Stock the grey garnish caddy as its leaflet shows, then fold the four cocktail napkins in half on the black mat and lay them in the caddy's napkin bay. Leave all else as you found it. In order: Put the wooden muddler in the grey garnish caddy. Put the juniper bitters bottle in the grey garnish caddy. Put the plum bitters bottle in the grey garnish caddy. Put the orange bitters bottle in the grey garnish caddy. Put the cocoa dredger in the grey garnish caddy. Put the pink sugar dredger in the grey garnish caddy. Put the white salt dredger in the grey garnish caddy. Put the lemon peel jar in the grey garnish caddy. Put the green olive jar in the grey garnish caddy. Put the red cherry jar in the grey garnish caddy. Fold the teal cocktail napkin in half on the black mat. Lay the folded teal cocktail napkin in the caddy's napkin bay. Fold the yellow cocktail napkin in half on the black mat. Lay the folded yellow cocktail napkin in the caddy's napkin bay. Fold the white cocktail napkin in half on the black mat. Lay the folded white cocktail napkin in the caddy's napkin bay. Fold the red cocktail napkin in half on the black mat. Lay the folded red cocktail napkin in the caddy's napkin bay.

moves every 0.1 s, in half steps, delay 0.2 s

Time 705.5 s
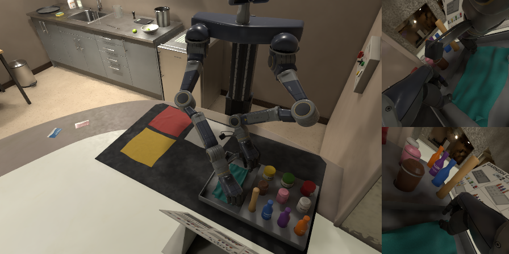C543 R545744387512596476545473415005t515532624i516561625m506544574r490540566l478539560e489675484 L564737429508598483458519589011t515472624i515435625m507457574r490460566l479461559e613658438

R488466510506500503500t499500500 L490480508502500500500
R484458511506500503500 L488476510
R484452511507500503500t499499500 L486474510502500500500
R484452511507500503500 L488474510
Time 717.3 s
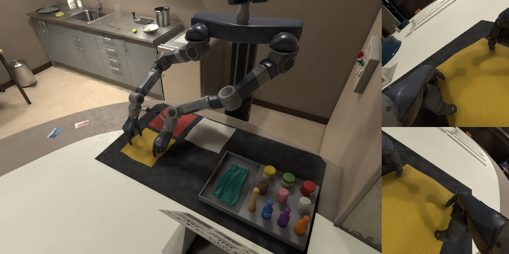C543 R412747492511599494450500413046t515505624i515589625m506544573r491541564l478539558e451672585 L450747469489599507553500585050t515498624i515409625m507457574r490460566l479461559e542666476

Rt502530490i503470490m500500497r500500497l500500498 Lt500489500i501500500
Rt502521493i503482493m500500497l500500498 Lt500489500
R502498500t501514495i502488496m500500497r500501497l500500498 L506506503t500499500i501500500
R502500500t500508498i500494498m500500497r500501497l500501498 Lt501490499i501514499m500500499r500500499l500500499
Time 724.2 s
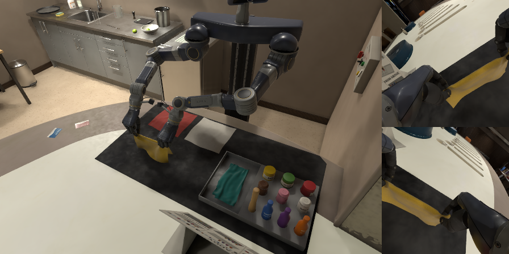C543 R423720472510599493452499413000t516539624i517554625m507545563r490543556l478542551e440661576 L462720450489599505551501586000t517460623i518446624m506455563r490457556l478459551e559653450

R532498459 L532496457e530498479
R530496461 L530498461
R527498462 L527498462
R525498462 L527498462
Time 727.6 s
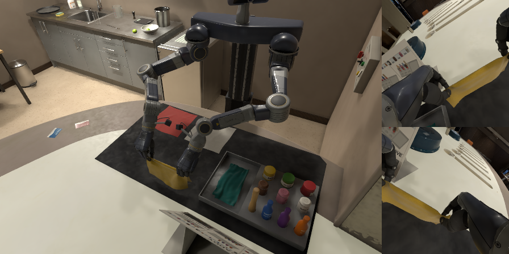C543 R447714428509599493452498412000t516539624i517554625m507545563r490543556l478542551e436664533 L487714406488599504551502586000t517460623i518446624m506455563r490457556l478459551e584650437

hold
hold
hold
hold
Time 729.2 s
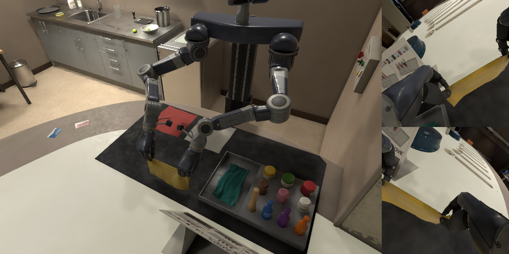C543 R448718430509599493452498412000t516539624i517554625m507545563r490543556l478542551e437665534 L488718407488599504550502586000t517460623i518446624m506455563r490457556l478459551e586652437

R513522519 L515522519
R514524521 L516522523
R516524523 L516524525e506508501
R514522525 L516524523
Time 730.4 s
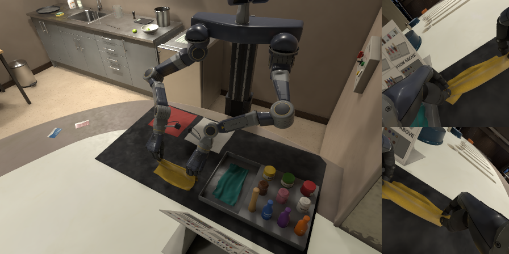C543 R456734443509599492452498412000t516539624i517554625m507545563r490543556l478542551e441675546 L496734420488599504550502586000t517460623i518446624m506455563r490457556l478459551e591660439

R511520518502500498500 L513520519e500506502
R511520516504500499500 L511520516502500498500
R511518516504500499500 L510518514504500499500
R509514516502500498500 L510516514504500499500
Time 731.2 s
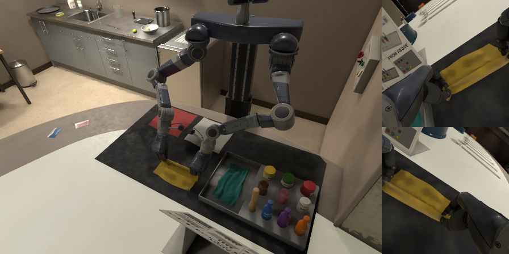C543 R460742450513599497452503412000t516539624i517554625m507545563r490543556l478542551e444680551 L500742428491599509550497586000t517460623i518446624m506455563r490457556l478459551e593665440

R508508510 L508506510505500497500
R506506509504500499500 L506506509
R505504507 L507504507502500498500
R503502505502500498500 L505502505
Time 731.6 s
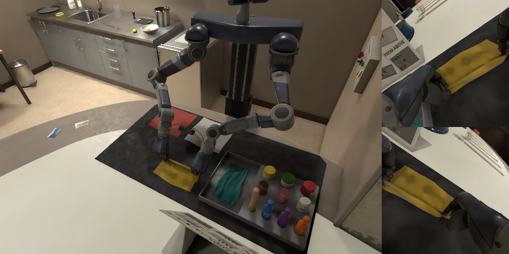C543 R461744453514599500452507412000t516539624i517554625m507545563r490543556l478542551e444680551 L501744430493599512550493586000t517460623i518446624m506455563r490457556l478459551e593666440

L504500503502500500500
hold
hold
R504498503 L504500503
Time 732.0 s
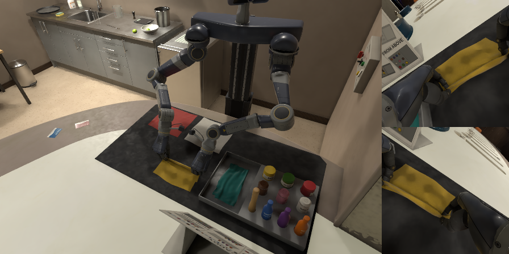C543 R461745453515599501452509412000t516539624i517554625m507545563r490543556l478542551e444680551 L502745430493599513550492586000t517460623i518446624m506455563r490457556l478459551e593666441

L505500507
R504500503502500498500 L508500510502500498500
R504500503 L510500512
R502500502504500499500e492490490 L508498514502500498500
R503500505504500499500 L509500516505500497500e498494498
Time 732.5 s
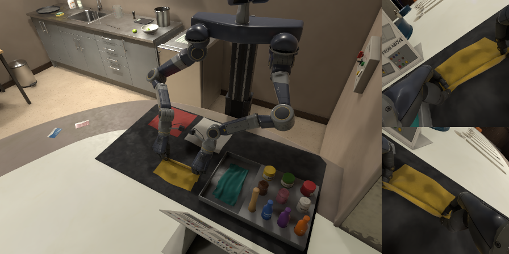C543 R462745453516599502452509413000t516539624i517554625m507545563r490543556l478542551e444680551 L502745431494599514550491586000t517460623i518446624m506455563r490457556l478459551e594666441

R504500503502500498500 L510500514e500494498
R504498503502500498500 L510500512502500498500e502498498
R504498503 L508500510502500498500
L507500507
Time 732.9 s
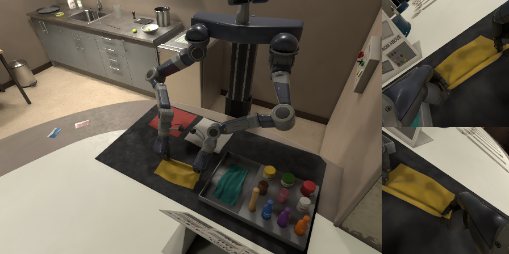C543 R462745454517598505453512413000t516539624i517554625m507545563r490543556l478542551e443679550 L504745434496599517550488586000t517460623i518446624m506455563r490457556l478459551e594666440

hold
hold
hold
R503498505 L504498503
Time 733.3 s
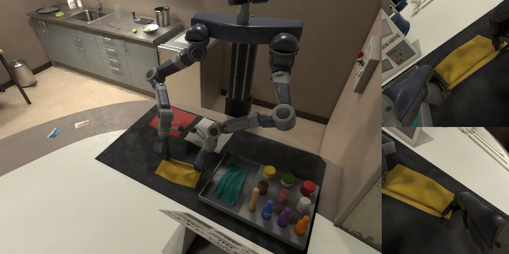C543 R462745454517598505453513413000t516539624i517554625m507545563r490543556l478542551e443678549 L505745436496598518550487586000t517460623i518446624m506455563r490457556l478459551e595666440

R505498507t500501499i500500499m500500502r500499502l500499501 L505498507t500493497i501507497m500500502r500501502l500501501
R506500509t500492500i499509500m500500504r500498507l501499503 L506498509t499506500i499494500m500500504r500501503l501501503
R506500509t499486501i498515501m500498508r500498505l501497506 L506498509t498515501i497486501m500501509r500502508l501502507
R506498509t499486501i498514501m499499508r500499503l501498507 L507498507t498517502i497484502m500501505r500502507l501501505
R507498507r500500502 L507498507t499511501i498490501m500500503
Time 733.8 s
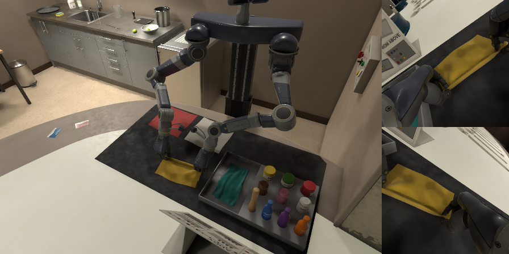C543 R463745455517598505453513413001t515535624i516558624m507544566r490541560l478541553e443679551 L505745437496598518550487586000t516462623i517443624m506455566r490458559l478460553e595666440

R505498507i500503500r500500502l500500502 L504500509m500500502r500500502l500500502
R505498507m500500502r500500502l500500501 L504500509r500500502
Rr500500502 Lm500500502l500500502
R504498503r500500502 L504498503m500500502
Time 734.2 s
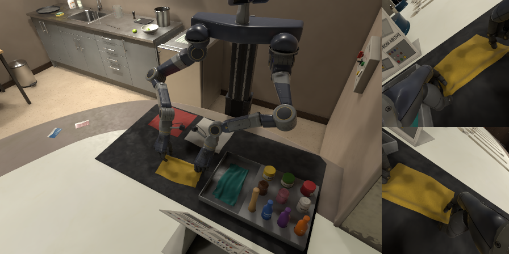C543 R463745456517598505453513413018t515524624i515569625m506544573r490540563l479539559e443679552 L506745438496598518550487586018t515476624i515430625m506456572r490459565l479461558e596667440

Rr500500502
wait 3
R502500502 L502500500
L502502500
R502502500 L502504502
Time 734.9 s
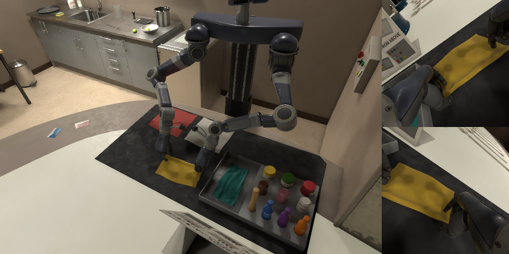C543 R463745457517598505453513413018t515523624i515570625m506543574r490540566l479539559e443679552 L506745439496598518550487586019t515477624i515430625m507456574r490460566l479461559e596667440

hold
R504500503502500500500 L504502503
hold
hold
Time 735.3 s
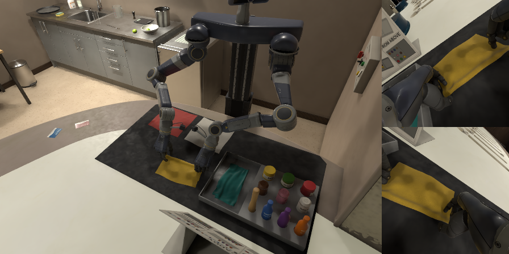C543 R463746457517598505453513413018t515523624i515570625m506543574r490540566l479539559e443679552 L506746438496598517550487586018t515477624i515430625m507456574r490460566l479461559e596667440

R502500500
hold
R503500505 L505502505
R505502507 L506502509i501500500
R508502510 L508502512
R510502514 L510502514
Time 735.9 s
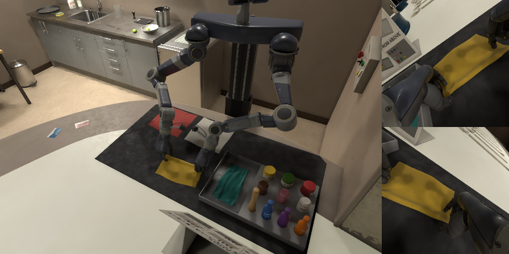C543 R464746457517598506453514413018t515523624i515570625m506543574r490540566l479539559e443679552 L506746439496598517550487586019t515477624i515429625m507456574r490460566l479461559e596667441

R511504516 L511502516
R511502516 L511502516
R511502518 L511502516i499501500
R509502516i500498500 L511502516
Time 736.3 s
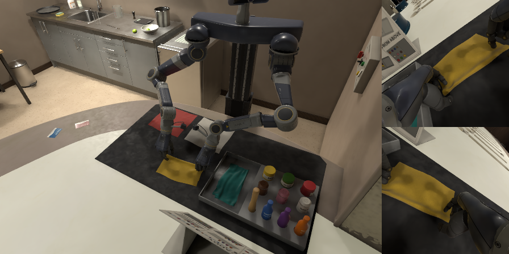C543 R465746459517598506453513413019t515523624i515571625m506543574r490540566l479539559e444680554 L507746441496598517550487586019t515477624i516429625m507456574r490460566l479461559e597668441

R510502514 L510502514
R508502512 L508504512i500502500
R506502509 L506504511
R505502507 L506502509
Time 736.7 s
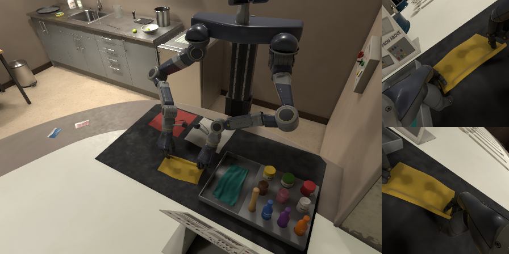C543 R466746462517598506452513413019t515523624i515571625m506543574r490540566l479539559e445680557 L509746443496598517550487586019t515477624i515429625m507456574r490460566l479461559e599669441

Ri499498500
hold
hold
hold
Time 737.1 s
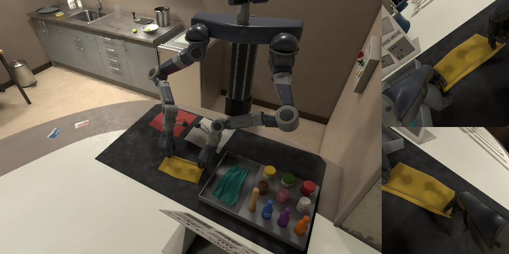C543 R467746463517598506453513413018t515523624i514570625m506543574r490540566l479539559e445680557 L509746444496598517550487586019t515477624i515430625m507456574r490460566l479461559e599669441

R502500502t501503500i501496500 L504500503t500497500i500503500
R502496502t501507499i501492499m500500498r500500499l500500499 L504498503t501492498i501508498m500500499r500500498l500500499
R502492500t501502500i501497500m500501500r500499500l501500500 L502494500t500497499i500503499m499500500r500500499l501500500
R500488498i500502500m500500501r500500501 L500488498t500501500i500499500m500500501l500500501
R500486498498500500500t500498500m500500501r500500501l500500501 L500486498m500500501r500500501
R500486498496498501500 L500486498498498502500t500502501
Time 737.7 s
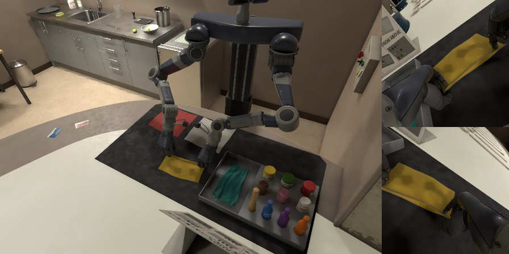C543 R467745463517598506453514413011t515528624i516564625m506543573r490540565l479539559e445680557 L509745445496598518550487586010t515471623i516436624m506456573r490460565l479461559e599669441

R500488498493494505500 L498488500493494505500
R502490498491492506500 L498492502491494506500
R502492500489494504500 L498494502491494506500
R502494500489494504500 L498494502491492504500
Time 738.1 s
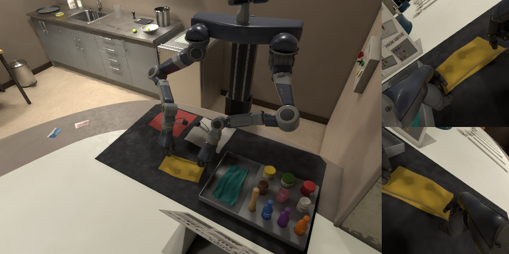C543 R466742462516599504454511412015t515526624i515568625m506544574r490540566l478539560e444679558 L509742444494599515548489587015t515474624i516433625m506456574r490460566l478461560e599668441

R502494498491494504500 L500494502491494504500e492500500
R502494498493496503500 L500494502493496505500
R502496500495496503500 L500496500495496503500
R502498500 L500498500496498501500
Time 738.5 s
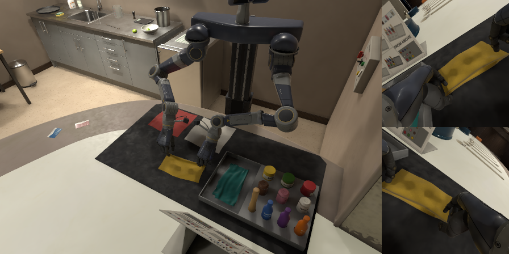C543 R466741461512599497458502409015t515526624i515568625m506544574r490540566l478539560e445680561 L508741444490599508544497590015t515474624i516433625m506456574r490460566l478461560e598669442

R502498500498500502500
R502498500498500500500
hold
hold
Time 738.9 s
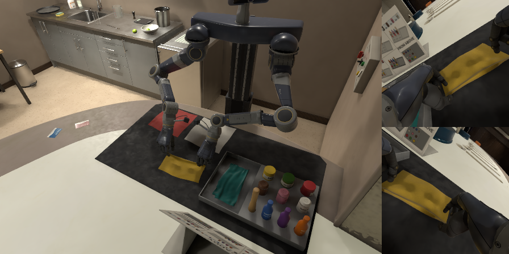C543 R466741461511599494460499408015t515526624i515568625m506544574r490540566l478539560e446680562 L507741443489599505543500590015t515474624i516433625m506456574r490460566l478461560e598670442

R500502502 L502502502
R500506500 L500504500
R498508500 L500508500
R498510498 L500510500
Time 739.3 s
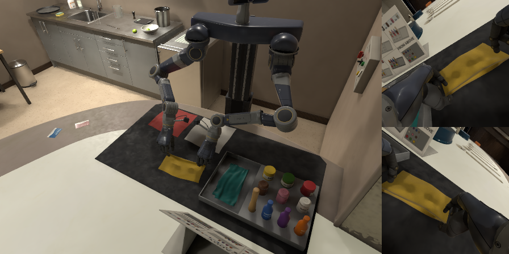C543 R466741461511599494460499408015t515526624i515568625m506544574r490540566l478539560e446680562 L507741443489599505543500590015t515474624i516433625m506456574r490460566l478461560e598670442

R500510498 L500510500
R502510500 L500510500
R502510502 L502510500
R502508502 L502508502
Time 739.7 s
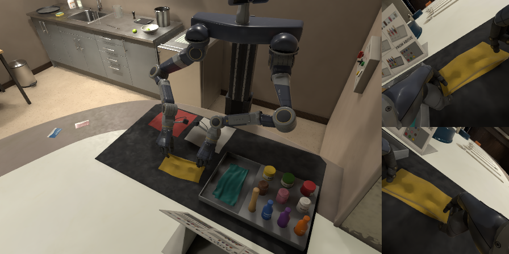C543 R465744460511599495460500408015t515526624i515568625m506544574r490540566l478539560e446681562 L507744443489599505543500590015t515474624i516433625m506456574r490460566l478461560e597671443

R502506500 L502504502
R502506500 L502504500
L502504500
R504502503
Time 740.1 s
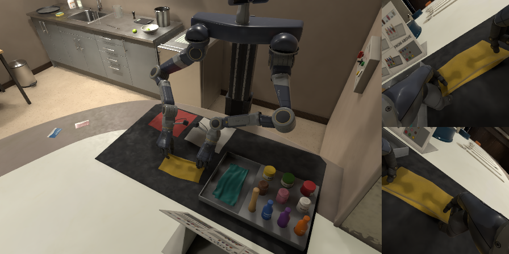C543 R465746460512599494460500408015t515526624i515568625m506544574r490540566l478539560e447682562 L506745443489599505543500590015t515474624i516433625m506456574r490460566l478461560e597672443

hold
hold
hold
R502500500 L504500501
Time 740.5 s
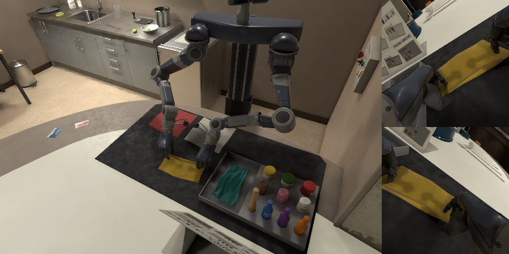C543 R465746460511599494460499408015t515526624i515568625m506544574r490540566l478539560e447682562 L506746443489599505543500590015t515474624i516433625m506456574r490460566l478461560e597672443

R502502500 L504502501
R502504500
R502504502 L502502502
hold
R504504503i499501500
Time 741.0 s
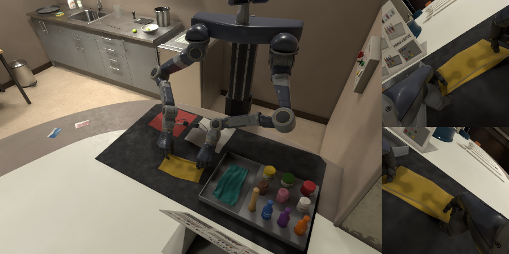C543 R465746460511599494460499408015t515526624i515567625m506543574r490540566l478539560e447682562 L507746443489599505543500590015t515474624i516433625m506456574r490460566l478461560e597673443

L502502500
hold
Rt500500501 Li499499501
R502504502i500501501
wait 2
Rt500499500 L502504500
R500506500t500506500i500494500 L500504498t500495500i500506500
R499506496 L499504496
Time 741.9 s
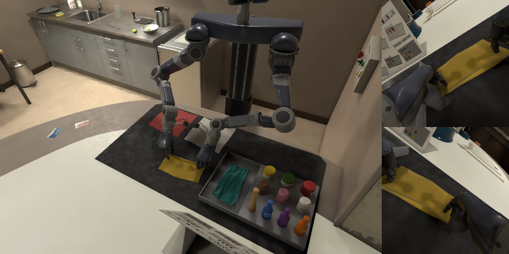C543 R465746460511599494460499408014t515527625i515568626m506543574r490540566l478539560e447682562 L506746443488599505543501590015t515474624i515433626m506456574r490460566l478461560e597673443

R499506494502500498500i501494500 L499504494502500498500t500495500
R497508493t501508498i501494498r500500499l500500499 L499504494t500498500
R496508491502500500500t501515496i501490497m500500498r500500498l501501498 L499504494t500495499i501507498m500500499r500500499l501500499
R495508493t502519495i502488496m500500497r500500497l501500497 L499504496t501489497i502513496m500500497r500500497l501500497
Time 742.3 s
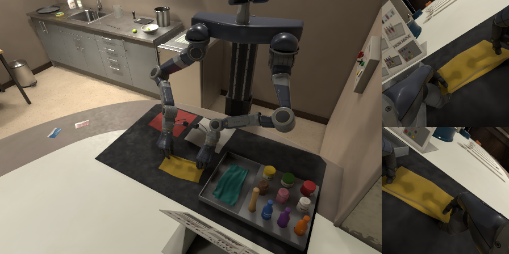C543 R465746459512599495460500408012t514525626i516562626m506543574r490540566l478539560e447682561 L506746442489599505543500590007t515469624i515438626m506456574r490460566l478461560e596673443

R495506493t502521494i502489496m500500497r500500497l501500497 L499504496t501486496i502515495
Rt501515495i501491497m500500497r500500497 Lt501490497i502509497m500500497r500500497l501500497
Rt501510497i501495498m500500497r500500497l501500498 Lt501494498i501503499m500500497r500500497
R500502500t501508498i501497499m500500497r500500497l500500498 Lt500497499i500501500m500500497r500500497l500500498
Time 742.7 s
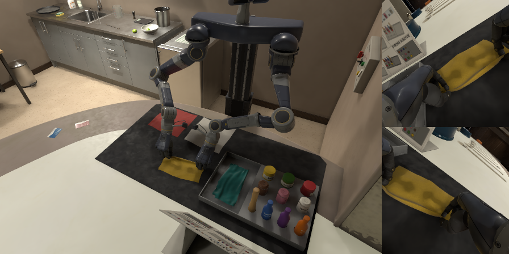C543 R464747458512599496460501408000t516537623i517551622m506543571r490540563l479539557e446681559 L505747441489599506543499590000t515463623i517448623m506456571r490460563l479461557e596672443

Rt500506499i500498500m500500497r500500497l500500498 Lt500499500i499500501m500500497r500500497l500500498
Rt500503499i499500500m500500497r500501497l500500498 Lt499500500i499498501m500500497l500500498
Rt499502500i499501501m500500497l500501498 Lr499499499l500499499
Rt500503500m500501499r500502500l500501499 Lt500499500i500499500m500500501r499499501l500499501
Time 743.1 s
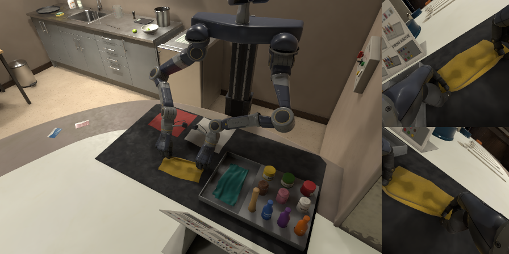C543 R464747458512599496460501408000t516537623i517552623m506544567r490540559l479539554e446681559 L505747441489599506543500590000t515464623i517448624m507456567r491460560l479460554e596672443

R500504500t501509497i501495498l500501500 L500502500t501493498i501505498
R500506502t501516494i502488495r499501500l500501500 Lt501487496i502511496m500499500r500499500l500500499
Ri502488495m500500499r499501498l500501499 L502504500t501485495i502513495m500500497r500499498l500499498
Rt501516494i502488495m500500498 Lm500500497r500499497
Rr500501498l500501499 Lt501484495m500500497l500499498
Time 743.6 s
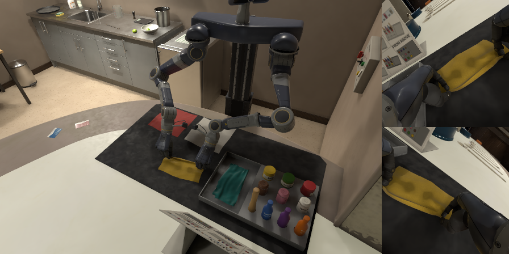C543 R464747458512599496460501408000t516538623i517552623m507545566r490542559l478541553e446682559 L505747441489599506543500590000t515463623i517449623m507456568r490459560l479459555e596672443

R500506500m500500498 Lt502484494m500499498r500499498
Rl500500499 Li503513494r500499498
Lt502484494m500500499l500500499
hold
